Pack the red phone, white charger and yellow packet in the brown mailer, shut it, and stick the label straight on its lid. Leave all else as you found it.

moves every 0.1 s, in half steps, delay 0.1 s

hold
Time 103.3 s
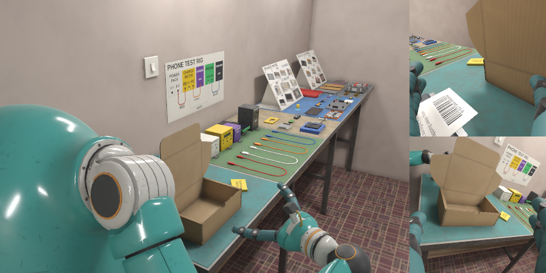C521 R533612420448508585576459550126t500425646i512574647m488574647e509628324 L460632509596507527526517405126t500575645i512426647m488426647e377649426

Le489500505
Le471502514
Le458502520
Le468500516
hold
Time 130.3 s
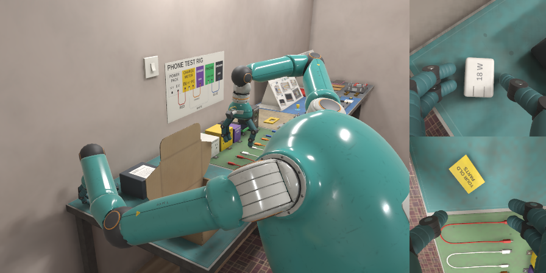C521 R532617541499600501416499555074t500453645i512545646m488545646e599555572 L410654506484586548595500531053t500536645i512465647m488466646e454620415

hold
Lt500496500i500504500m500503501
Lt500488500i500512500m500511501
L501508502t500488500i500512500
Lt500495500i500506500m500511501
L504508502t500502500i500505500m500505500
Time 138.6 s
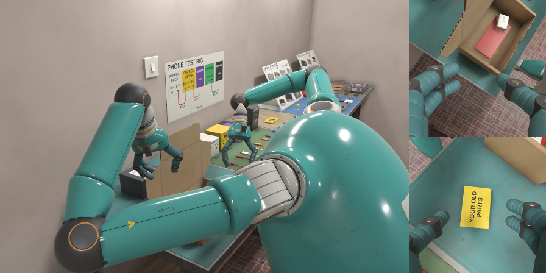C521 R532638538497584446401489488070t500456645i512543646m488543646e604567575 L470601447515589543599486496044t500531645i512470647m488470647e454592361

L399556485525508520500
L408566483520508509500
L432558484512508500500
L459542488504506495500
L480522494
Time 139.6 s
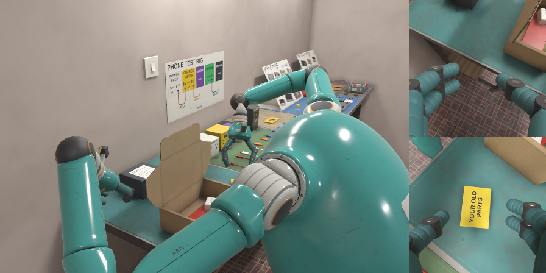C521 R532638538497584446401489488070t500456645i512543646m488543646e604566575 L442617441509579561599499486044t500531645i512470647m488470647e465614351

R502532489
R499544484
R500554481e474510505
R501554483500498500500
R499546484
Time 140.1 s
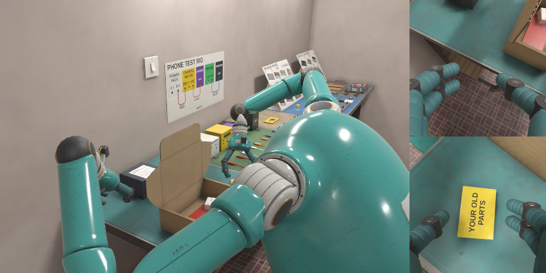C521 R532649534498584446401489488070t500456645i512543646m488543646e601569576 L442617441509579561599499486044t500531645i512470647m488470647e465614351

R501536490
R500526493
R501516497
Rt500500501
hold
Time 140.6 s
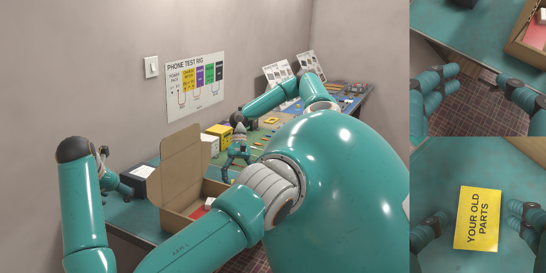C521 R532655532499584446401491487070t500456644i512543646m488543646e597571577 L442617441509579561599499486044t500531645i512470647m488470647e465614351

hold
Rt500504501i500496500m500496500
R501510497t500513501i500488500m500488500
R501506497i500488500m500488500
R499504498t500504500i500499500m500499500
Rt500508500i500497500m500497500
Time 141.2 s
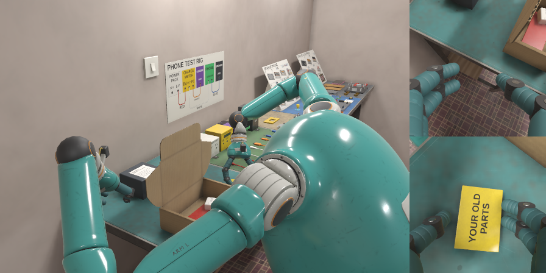C521 R533655532500584446401492486057t500460645i512535646m488535647e597571577 L442617441509579561599499486044t500531645i512470647m488470647e464614351

R497504499t500512498i500494499m500494499
R497502499t500515498i500491499m500491499
Rt500513498i500492499m500492499
Rt500511498i500494499m500489498
Rm500488498
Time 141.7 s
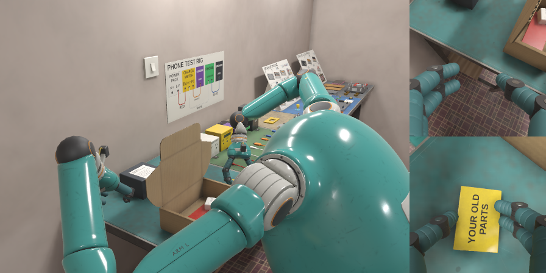C521 R532655532499584446401490487046t500467645i512527645m488534647e597571577 L442617441509579561599499486044t500531645i512470647m488470647e464614351

Rt500509499i500498500m500490499
Rt500507499i500500501
Ri500502501m500491499
R500500500500500500500t500505500m500492499
R500492500t500504500i500503500m500493499
R500482500
R500468500t500504499m500494499
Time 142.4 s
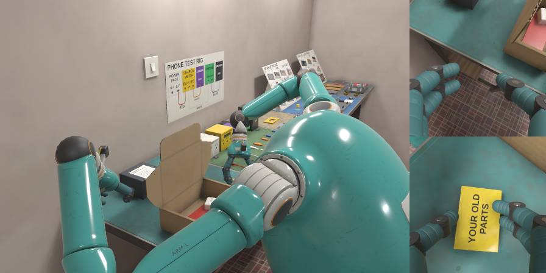C521 R532654532499584446401490487045t500467646i512526646m488534647e598571577 L442617441509579561599499486044t500531645i512470647m488470647e464614351

R499456498
R490438492497498495500m500492498
R482422480495494489500
R496426450490488492500t500505499i500499500m500491498
R517442420484482498500t500506499m500491499
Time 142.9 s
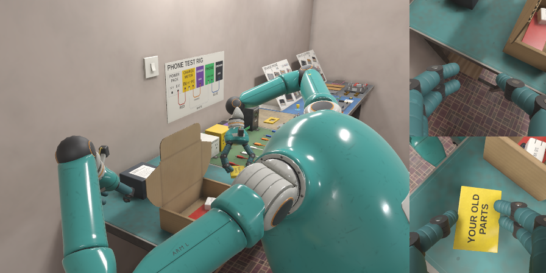C521 R531639530503583445401493485046t500467645i512527646m488534647e598567576 L442617441509579561599499486044t500531645i512470647m488470647e464614351

R529446405483484504500t500507499
R529442405486490507500i500499500e508482495
R509442404488502508500e497480495
R483450401493512507500t500506499m500492499e472480497
R453464409496524505500t500505499i500501500m500493499e443480497
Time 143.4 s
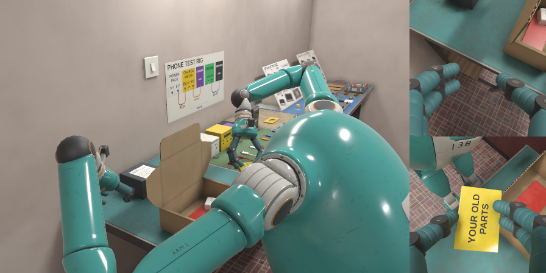C521 R535623505506576436404487477045t500468645i512526646m488534647e597563575 L442617441509579561599499486044t500531645i512470647m488470647e465613351

R426476419501534502500t500504499e417478494
R409492430504542499500e399472485
R400504438506544498500e392464473
R397516448508546497500t500505499m500491498e386458457
R396528453509548496500e386450443
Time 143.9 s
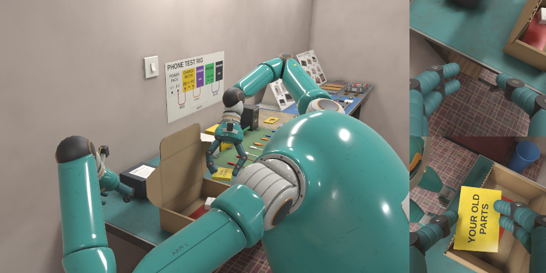C521 R513619482484579441401488511046t500467645i512527646m488534647e574555571 L442617441509579561599499486044t500531645i512470647m488470647e464614351

R407546463509546496500t500506499i500499500 L500500500
R423566474509540496500m500491499
R454572487506526498500
R482570498503512501500
R495568503m500492499e467530493
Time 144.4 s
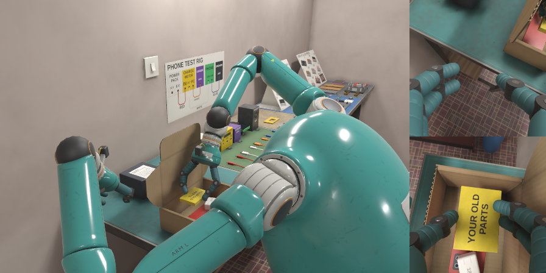C521 R493634474470584454409490541045t500467645i512526646m488534647e547547556 L442617441509579561599499486044t500531645i512470647m488470647e464613351

R498564504501502502500e471536495
R498556501
R500548500t500505499i500501500m500493499
R500536500
R499526503
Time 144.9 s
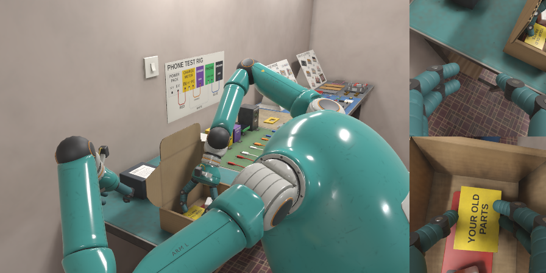C521 R493650475469584455410490543046t500467645i512526646m488534647e539557555 L442617441509579561599499486044t500531645i512470647m488470647e464614351

R498514501m500492498
R500504500
Rt500506499i500499500m500491498
Rm500490499
Rt500505499m500492499
Rt500502500m500497500
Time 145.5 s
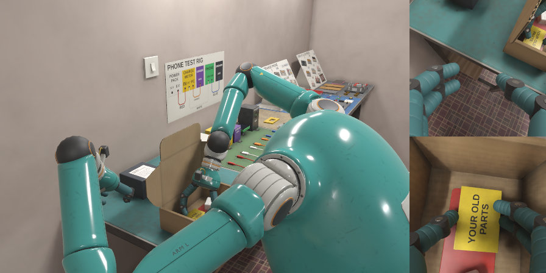C521 R493652475469584455410490543045t500468645i512527646m488534646e539561556 L442617441509579561599499486044t500531645i512470647m488470647e465614351

R498502501t500499500i500501500m500501500
R498500501t500498500i500503500m500502500
R500498500t500496500i500505500m500503500
R502486503t500495500i500506500m500504500
R504468507t500495500i500508500
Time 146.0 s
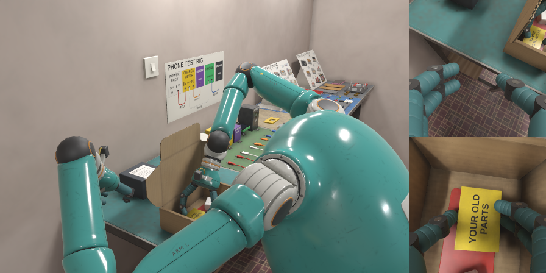C521 R493652475469584455410490543049t500466645i512529646m488537647e539561556 L442617441509579561599499486044t500531645i512470647m488470647e465614351

R507448510i500507501m500501500e527446497
R509434511m500499500e536436496
R513430520e550440503
R517434527
R519452526i500501500
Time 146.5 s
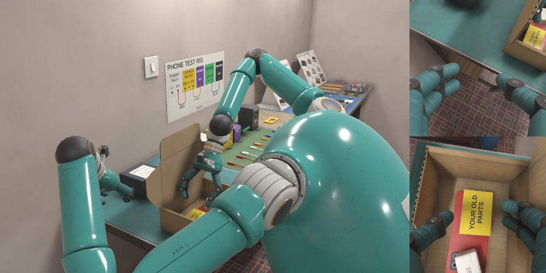C521 R495639477469584455410489543059t500461645i512537647m488539647e548547556 L442617441509579561599499486044t500531645i512470647m488470647e465614351

R514470522
R509486513
hold
R500500500
hold
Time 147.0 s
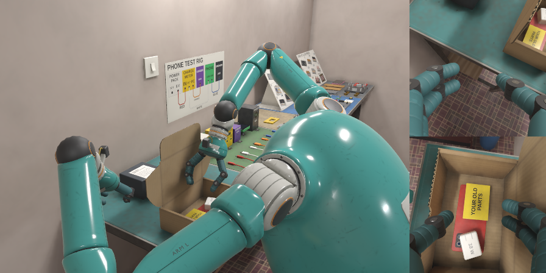C521 R499630483469584455410489543059t500461645i512538647m488538647e557544560 L442617441509579561599499486044t500531645i512470647m488470647e465614351

hold
B492501500
B478503499
B463505499
B452507499
B447507498
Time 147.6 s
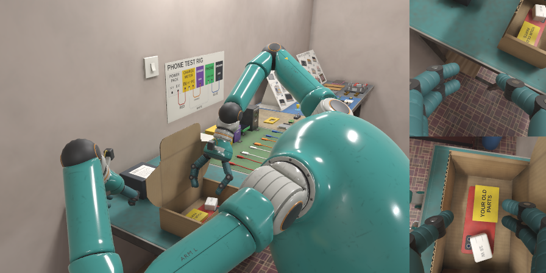C521 R505630478469584455410490543059t500461645i512538647m488538647e563544555 L448617437510579561599499485044t500531645i512470647m488470647e471614346

B451506498
B460505499
B474504499
B490502500
hold
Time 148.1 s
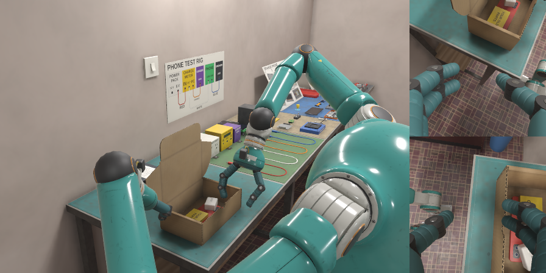C521 R524629462468584456411489543059t500461645i512538647m488538647e582544539 L468616421509579561599500485044t500531645i512470647m488470647e489614331

hold
hold
hold
hold
hold
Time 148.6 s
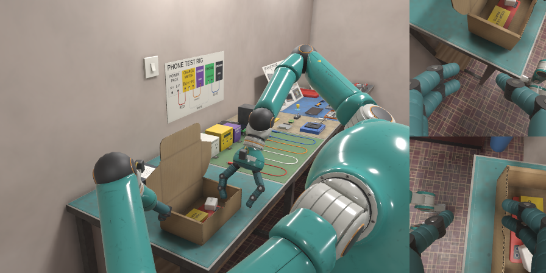C521 R524630462469584455410489543059t500461645i512538647m488538647e582544539 L467617421510579561599499485044t500531645i512470647m488470647e489614331

hold
R487496509489504505500t500508501i500492500m500492500 L500488514t500498500i500502500m500502500
R472488519479506511500t500502501i500499500m500499500 L500476533498500501500t500495499i500505499m500504499
R455482534466510517500t500505499i500496499m500496499 L498460559t500498500i500502500m500501500
R442476547458512523500t500505500i500495500m500494500 L496448574498502501500t500495499i500505499m500505499
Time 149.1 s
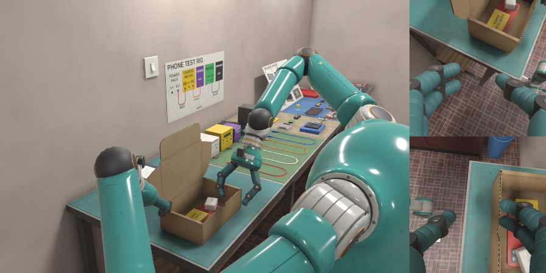C521 R520628464464579450412489546051t500465646i512534647m488534647e585548542 L467614424510579560599499485041t500530645i512471647m488471647e486611333

R443464563459512525500i500495500m500495500 L490438580505510504500t500499500i500501500m500501500
R454452576463512524500t500504500i500496500m500495500 L487436583514520503500t500500501
R477440586480508520500i500499500m500498500 L491440585522530497500
R502432592497504514500t500506499i500495499m500495499 L496444589526538493500i500499500
R520428590510500508500t500501500i500499500m500499500 L499450589526538488500
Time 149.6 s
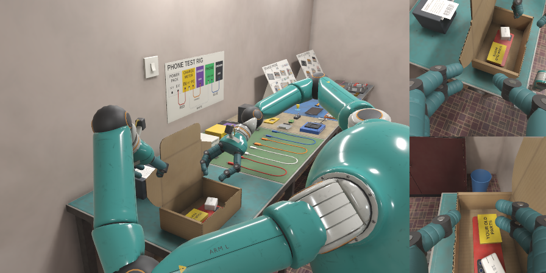C521 R508618479446552434419490558042t500470645i512530646m488530647e604571555 L465600444515576563597502474036t500527645i512474646m488474646e474604355

R531432587518496502500t500505499i500496499m500496499e563466495 L503458582523532485500
R535436590524496496500t500499500i500500501m500500501 L502470561518524488500
R534440592530496490500 L502480539512516492500
R519462600530498480500t500498501 L501490521507508496500
R500490603528500470500
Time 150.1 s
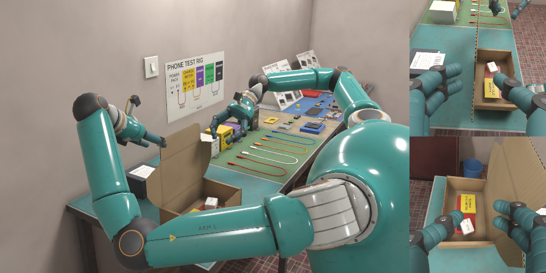C521 R515600505445559441419479555036t500474645i512527646m488527647e620564554 L466588465543559568585500447037t500528646i512473646m488474646e471602378

R472522585518504462500
R451548563510508460500m500500499 L499500498
R452552541505508468500e412502493
R466538522503506479500
R484520508502504489500
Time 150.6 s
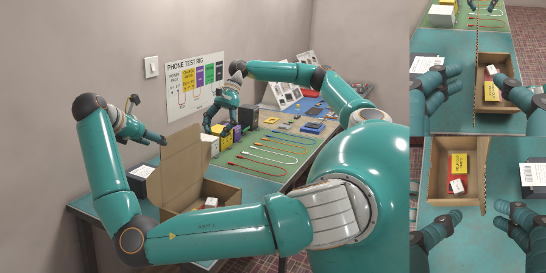C521 R509604528467582453416496554038t500472646i512528647m488527647e603563553 L466587467545557568584500445037t500528646i512473646m488474646e471602379

hold
R498502501500500500500
hold
hold
hold
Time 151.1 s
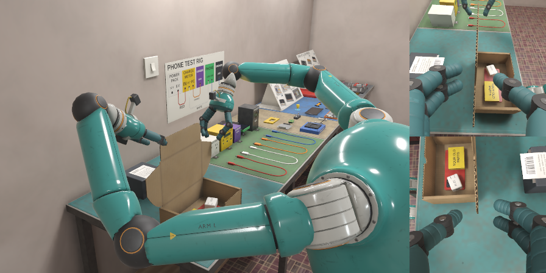C521 R507607530470584454416500555038t500472646i512528647m488527646e599564553 L466587466545557568584500445037t500528646i512473646m488474646e471602379

hold
L505508511t500494499i500504500m500504500
L511518521
L516524528t500494499i500504500
L516526528t500495500i500504500m500504500
L514524525t500496500i500504500m500504500
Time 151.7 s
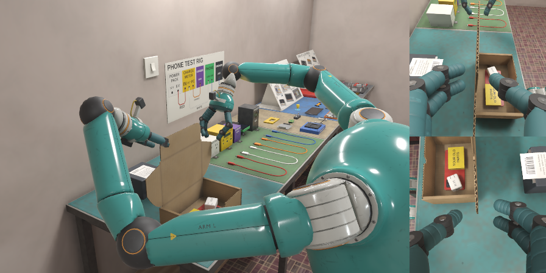C521 R507607530470584454416500555038t500472646i512528647m488527646e598564553 L469591471545557568584500445028t500522645i512477646m488477646e472605381

L511518521t500496500i500504500
L506510513t500496500i500504500m500504500
Lt500496500i500504500m500504500
Lt500496500i500504500m500504500
Lt500496500i500504500m500504500
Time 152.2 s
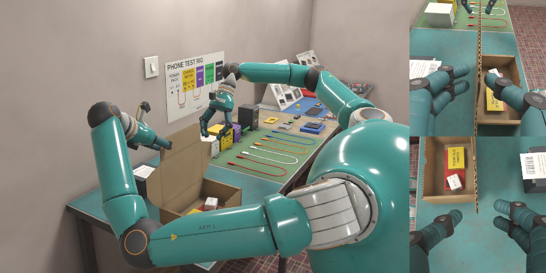C521 R507607530470584454416500555038t500472646i512528647m488527646e598564553 L471594475545557568584500445016t500516645i512483646m488483646e472607383

Lt500496500i500504500m500504500
L502500499501500502500t500496500i500504500m500504500
L507500496507498510500t500496500i500504500m500504500
L512502492514498522500t500496500i500504500m500504500
L519504485522500534500t500496500i500504500m500504500
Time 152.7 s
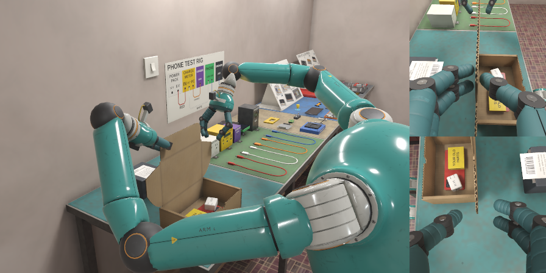C521 R507607530470584454416500555038t500472646i512528647m488527646e599564553 L471595474541557571584507446005t500510645i512488646m488488646e472608382

L524504482528500544500t500496500i500505500m500504500
L527508483532500549500t500501500i500500499m500504500
L527512483532500549500t500501500i500500499m500504500
L523516485532500549500t500496498i500505498m500502499e528556455
L518518488532500549500t500487495i500512496m500507497e535560458
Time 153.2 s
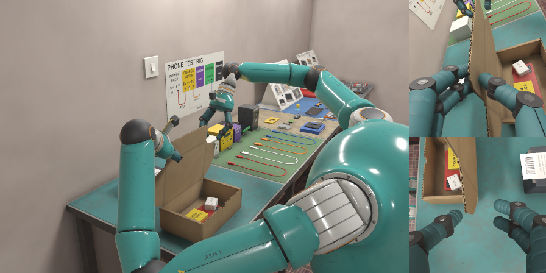C521 R507607530470584454416500555038t500472646i512528647m488527646e599564553 L478596470518548586570555455002t500509646i512487647m488493646e476618368

L517520489532500549500t500480490i500519493m500512494e540562459
L513524491532500549500t500479489i500524490m500514493
L510528493530500550500t500481489i500525488
L506534494529500548500i500526488
L501538497529500548500t500483490m500514492
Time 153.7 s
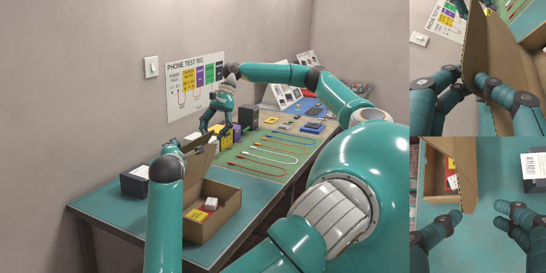C521 R508607529470584454416500555038t500472646i512528647m488527646e599564553 L482599467501523597535591478000t500505644i512485648m488494646e488635357

L497540499529500548500i500526488m500515492
L496540501529500548500
L496536501527498545500t500484491i500523490m500517492
L494530502520498535500
L492524503514500525500
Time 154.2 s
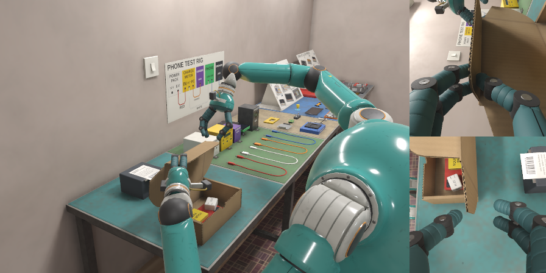C521 R508607530470584454416500555038t500472646i512528647m488527646e598564553 L483606467497494600492599506000t500505644i512489647m488492646e504648349

L492516503506500513500
L494512502i500520491m500518491
hold
hold
L496504501492500488500t500487493i500515493m500514493
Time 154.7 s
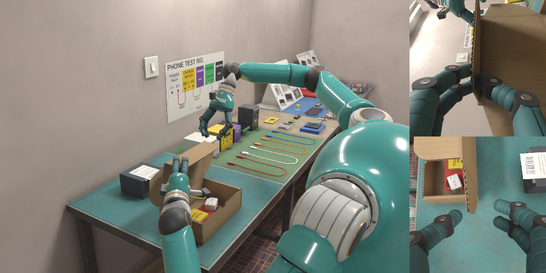C521 R507607530470584454416500555038t500472646i512528647m488527646e598564553 L483607467498488599483598511000t500505644i512489647m488492646e506649347

L494498502486500478500t500495498i500505498m500505498
L494494502480500470500t500501500i500499500m500499500
L492490503476500463500t500502500i500498500m500498500
L493482504471500455500t500503500i500497500m500498500
L492476503466500448500t500504500i500497500m500497500
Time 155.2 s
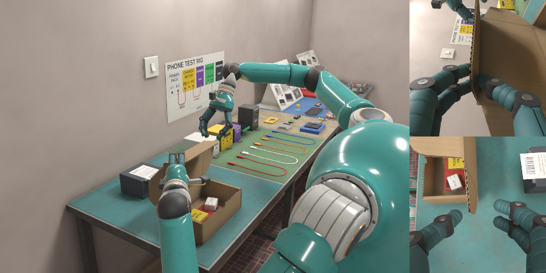C521 R507607530470584454416500555038t500472646i512528647m488527646e598564553 L482605467497504600507600496002t500507645i512486648m488489647e501646349

L492474498464500449500t500514501i500490499m500488500e438444533
L493474493469500456500t500519500i500483498m500483499
L495476477480500470500t500516500m500486499
L495478463488500482500t500510500i500492500m500493500
L496478453493500490500i500501500
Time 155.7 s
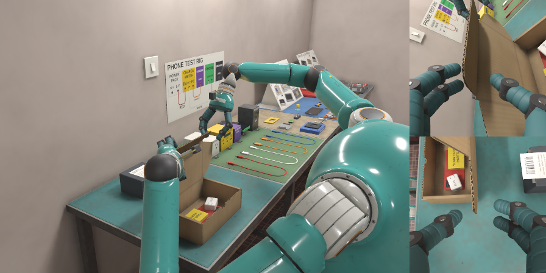C521 R507607530470584454416500555038t500472646i512528647m488527646e598564553 L480599464503530595544585472036t500525645i512470646m488474646e487633355

L494478451496500493500
L487474451481500486500
L478470459463498476500i500502500
L469470482453494471500
L458476506448492467500
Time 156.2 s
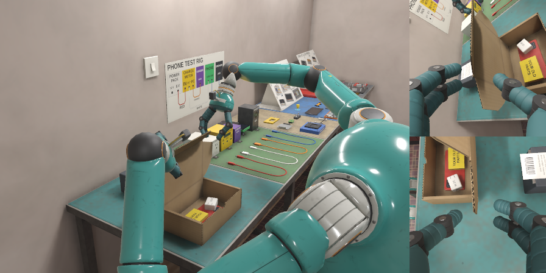C521 R507607529470584454416500555038t500472646i512528647m488527646e599564553 L476592452508548587557570456038t500528645i512473646m488473647e482620348

L444490517445488467500
L435512521443484468500
L442548517448482465500
L455576512455484460500
L472574509468488469500
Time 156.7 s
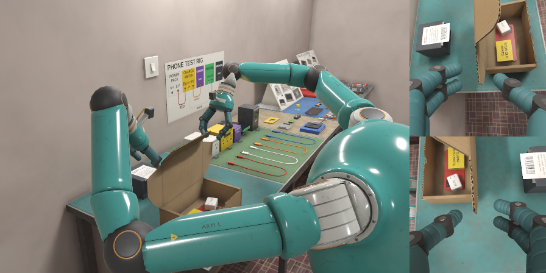C521 R507607530470584454416500555038t500472646i512528647m488527646e598564552 L462598455521580556579519442038t500528645i512473646m488473647e471596365

L484550505480492480500
L492524503489496490500
L498508501
hold
hold
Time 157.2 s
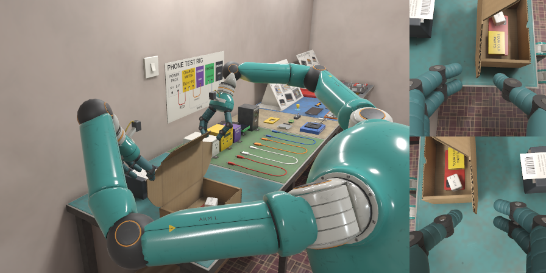C521 R507607530470584454416500555038t500472646i512528647m488527646e599564552 L459607455530584545583499445038t500528645i512473646m488473647e470597372

R496514491501500502500t500504500i500495500m500497501 L504512507501498502500t500496500i500503500m500504500
R494530483t500505500i500494500m500496501 L509528513t500495500i500504500m500505500
R491538479501500502500t500505500i500494500m500495500 L512536518502500503500i500504500m500505500
R490538478502500503500t500505500i500494500m500494500 L512538518502500503500t500495500i500504500m500505500
R493534478502500503500t500505500i500494500m500494500 L513534516502500503500t500495500i500504500m500505500
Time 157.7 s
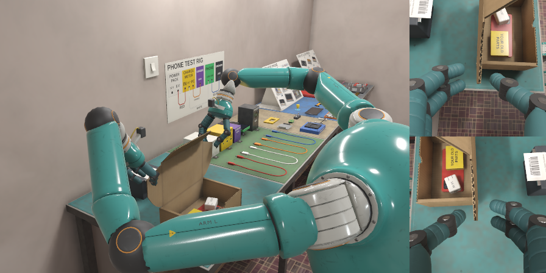C521 R506613526469584455416498555028t500477646i512522647m488523647e598565553 L461613459528584546584502445029t500523645i512477646m488477647e471600372

R494528483t500505500i500494500m500495500 L510528512i500504500m500505500
R496516491501500502500t500505500i500494500m500494500 L505514508t500495500i500504500m500505500
Rt500505500i500494500m500494500 Lt500495500i500504500m500505500
R500500500t500505500i500494500m500494500 Li500504500m500505500
Rt500505500i500494500m500494500 Lt500495500i500504500m500505500
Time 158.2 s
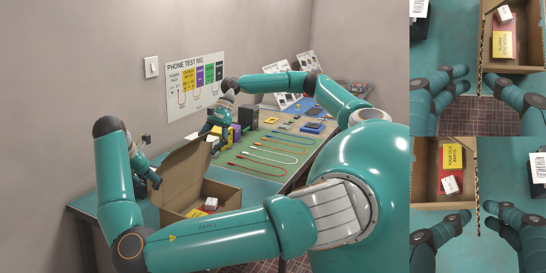C521 R505618523468584456416496555013t500484646i512514647m488515647e597567553 L462618461527584547584503445016t500516645i512482646m488484647e471604372

Rt500505500i500494500m500494500 Lt500496500i500504500m500505500
R500500500500502500500t500505500i500494500m500494500 L502500499500498500500t500496500i500504500m500505500
R505500497500512500500t500505500i500494499m500494499 L505502497502488499500t500495500i500504500m500505500
R511500491498526501500t500505500i500499499m500495499 L510502493502474499500i500504500m500505500
R516500485498540501500t500504498i500495498e539478501 L520500490500458500500t500495500i500504500m500505500
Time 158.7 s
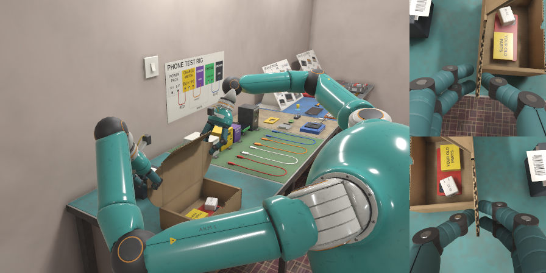C521 R505618523465584458420497560000t500490646i512507648m488508647e599567553 L463618460525584549587503451004t500510645i512488646m488491647e472604371

R517500479498552501500t500510495i500491496m500492496e545472499 L527500490500448500500t500501500i500504500m500501499
R517500475497556502500t500515491i500486493m500486493e538472497 L530500495502444499500i500504500m500501499
R514500470497558502500t500516491m500484492e526476495 L531502499503442498500i500504500
R509498470497558502500i500488495m500483492e510476493 L530502502502442499500i500504500
R506498470497560502500m500482492e493480493 L530502506501440497500t500492497i500503498m500508497e499504513
